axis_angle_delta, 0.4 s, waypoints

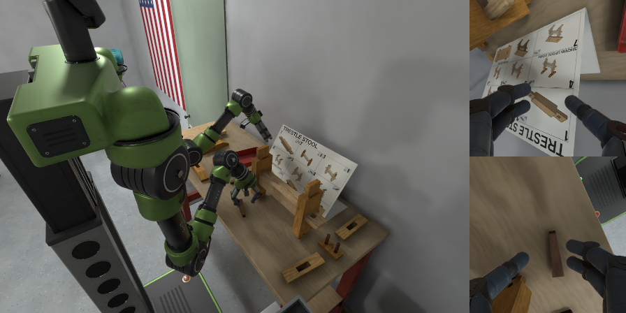R 435 -58 94, 1 -1 -100, -90 43 -2, 45, tips 0 -32 145, 12 31 146, -12 30 146. L 700 135 228, 28 -59 -76, 51 76 -40, 41, tips 0 30 145, 12 -29 147, -12 -28 146. Base. Camera 19 -649 833, 43 70 -57, 84 -54 -2

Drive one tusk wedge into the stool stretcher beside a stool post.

right position: -0.2 2.9 -1.0; rotation: 0.01 0.17 0.98 2.9; gripper: 4.5; thumb: 0.0 0.0 0.0; index: 0.0 0.1 0.0; middle: 0.0 0.0 0.0
left position: 0.0 0.0 0.0; gripper: 4.1; thumb: 0.0 0.0 0.1; index: 0.0 0.0 0.0; middle: 0.0 0.0 0.0
base: 0.0 0.0 0.0
